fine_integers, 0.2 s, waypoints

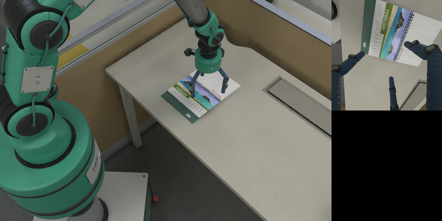R 548 382 98, -1 -2 -100, -22 98 -2, 128. Camera 505 -546 1234, -8 58 -81, 100 7 -5
54808,38156,9792,3466,-31131,340,12796

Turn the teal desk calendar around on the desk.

52206,40829,7154,3063,-31177,134,12799
